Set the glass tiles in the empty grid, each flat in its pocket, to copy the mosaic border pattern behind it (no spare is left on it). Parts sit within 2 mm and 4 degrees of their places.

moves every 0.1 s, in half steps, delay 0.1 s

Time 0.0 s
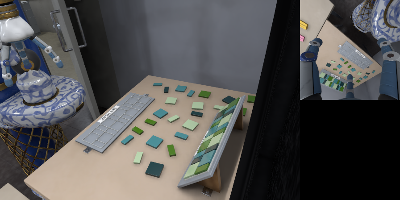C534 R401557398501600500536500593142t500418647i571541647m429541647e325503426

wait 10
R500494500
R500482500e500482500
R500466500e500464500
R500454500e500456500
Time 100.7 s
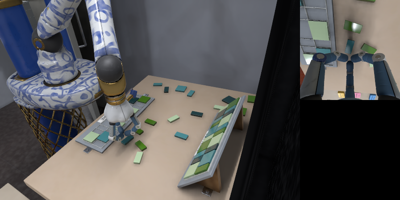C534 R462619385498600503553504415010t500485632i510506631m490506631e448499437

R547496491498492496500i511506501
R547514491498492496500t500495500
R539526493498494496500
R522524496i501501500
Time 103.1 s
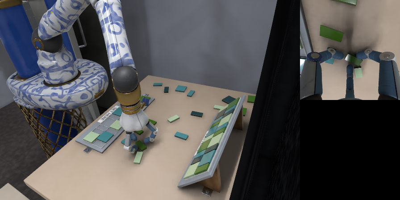C534 R474628382502600501558500418032t500477633i521512633m479512633e453506434

Rt500507500i495497500m505497500
Rt500497499i497499497m504499497
Rt500498497i494498494m507498494
Rt500500497i493497494m508497493
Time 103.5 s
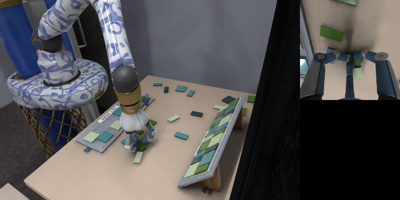C534 R474628382502600501558500418019t500485633i517508635m484508635e453506434

Rt500501498m508497495
hold
hold
hold
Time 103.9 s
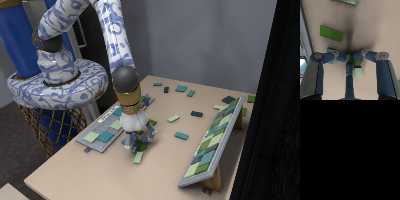C534 R474628382502600501558500418020t500483631i518507633m484507633e453506434

R497490501
R490478500500496500500
R472472502502490501500
R449470504502484504500
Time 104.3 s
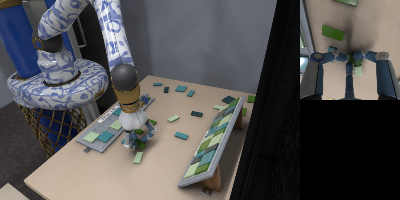C534 R473626382502600501559499419020t500483631i518507633m484507633e452504434

R423474505504478505500
R407480509505472506500
R398488510505468506500
R403496511505470506500
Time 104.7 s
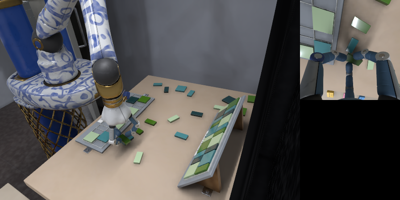C534 R458621384499600503571503429020t500483631i518507633m484507633e444496433

R418502509505474506500
R435508506505480506500
R456510504502486504500e495502489
R474510502501492503500
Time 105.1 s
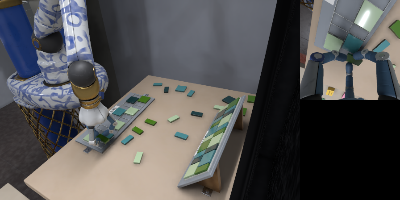C534 R440621385494600505583507445020t500483631i518507633m484507633e437492428

R489506502502496501500
R494504501
hold
R500500500499500502500
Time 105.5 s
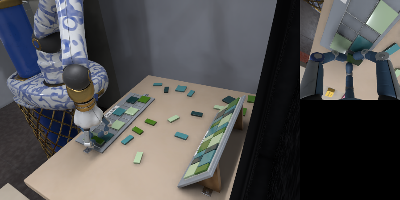C534 R436623386494600506585509448020t500483631i518507633m484507633e437493427

hold
hold
hold
R500504500501500498500
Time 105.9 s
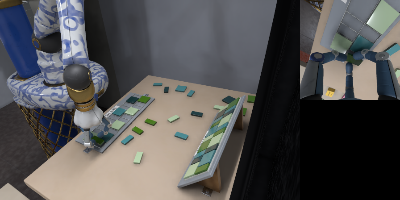C534 R436623386493600505585509448020t500483631i518507633m484507633e437493427

R500510500t500501500
R500512500503500499500
R502510501
R502508501
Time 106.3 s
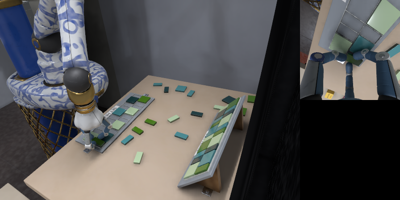C534 R436625386493600507585509448020t500483631i518507633m484507633e437494426

R500504500
Ri492499496
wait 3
Ri494499497m506499497
Ri498500499m502499499
Rt500499500i501500500m499500500
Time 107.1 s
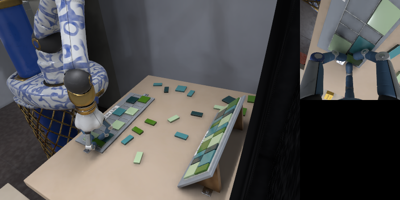C534 R436625386493600507585509448020t500483631i518507633m484507633e437494425

Rt500498500i501501500m499501500
Rt500497500i502501500m498502500
Rt500494501i504503500m494504500
Ri503504500m496504500
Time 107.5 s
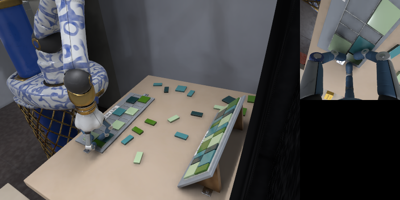C534 R436625386493600507585509448022t500481631i518508633m483507633e437494425

hold
Ri500502500
hold
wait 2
R506490502t500497500i502502499m497502499
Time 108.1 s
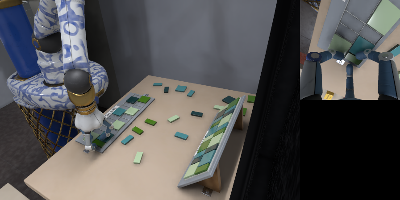C534 R436625386493600507585509448032t500476632i521512633m479511633e437494425

R514482505498500499500
R534478511
R555480519499498497500m499501500
R580482528
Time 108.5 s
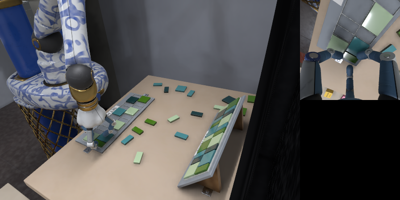C534 R440622387494600506585508448037t500473632i523513632m477513632e438493429

R598482534499498497500
R609486539497498498500
R615490541498496496500
R620494541498496496500
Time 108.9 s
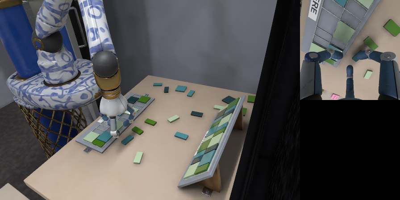C534 R460618394495600505586506449038t500473632i523514632m476513632e443493438

R621498542498498496500e541528543
R621500542498498496500e540532540
R620500541499496494500e539536534
R620502541499496494500
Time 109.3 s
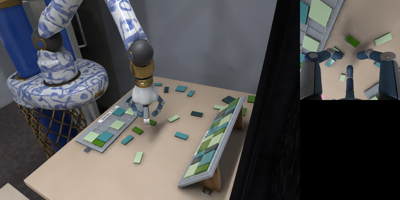C534 R486617403497600503587504451038t500473632i523514632m476513632e452499447

R618506540499496494500
R610510537496498495500
R598512534496498495500
R580514528499498494500
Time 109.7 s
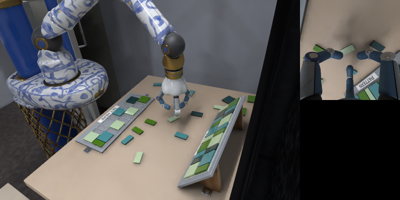C534 R511618412499600502588502453038t500473632i523514632m476513632e460509453

R564516520
R543516512499498497500
R524514507
R509510501
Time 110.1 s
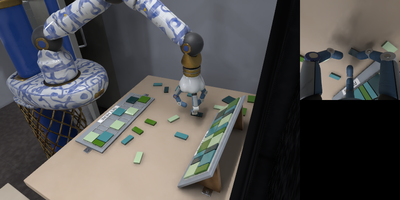C534 R525622417501600501589500455038t500473632i523514632m476513632e465518455

hold
R500502500
hold
hold
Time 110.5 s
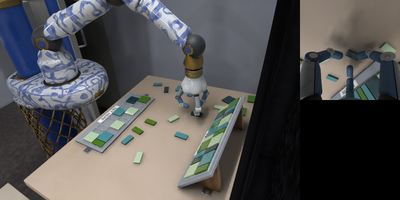C534 R526623418501600501589499455038t500473632i523514632m476513632e466519454

hold
hold
R499510497
R499518497
R501522498
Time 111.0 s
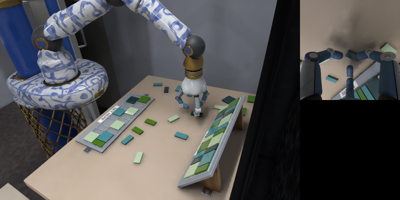C534 R526624417501600501589499455038t500473632i523514632m476513632e466520454

R502520501
R499514502
hold
R500500500
